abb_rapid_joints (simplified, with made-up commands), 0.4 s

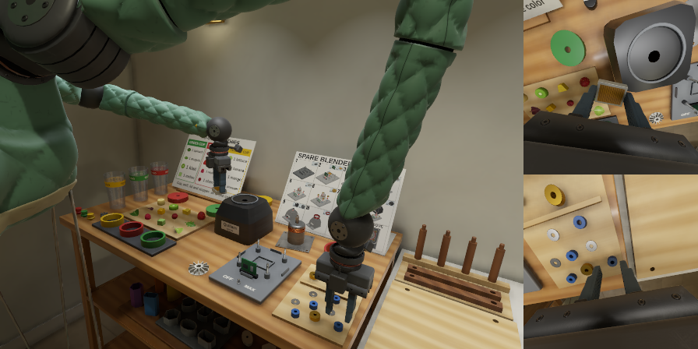R joints -27 115 -49 121 49 -14 76, 268 -684 53, 0 0 -100, -31 -95 0, 33. L joints 79 6 -101 93 -102 79 43, 653 -235 163, 0 0 -100, -72 -69 0, 49. Torso joints 921. Base. Camera -314 -654 524, 93 25 -28, 27 -96 3
T_ROB_R: MoveAbsJ [-26.8,114.5,-49.2,121.4,48.6,-14.2,76.4], v10, fine, tool0;
T_ROB_R: g_MoveTo 33.1;
T_ROB_L: MoveAbsJ [78.8,5.7,-100.5,92.7,-102.5,78.9,43.0], v10, fine, tool0;
T_ROB_L: g_MoveTo 49.1;
Set_torso [921.0];
Set_base [0.0,0.0,0.0];

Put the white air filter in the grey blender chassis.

T_ROB_R: MoveAbsJ [-26.7,114.5,-49.2,121.5,48.5,-14.3,76.5], v10, fine, tool0;
T_ROB_L: MoveAbsJ [77.0,-1.9,-100.0,92.5,-104.1,80.9,59.9], v300, fine, tool0;
T_ROB_L: g_MoveTo 45.7;
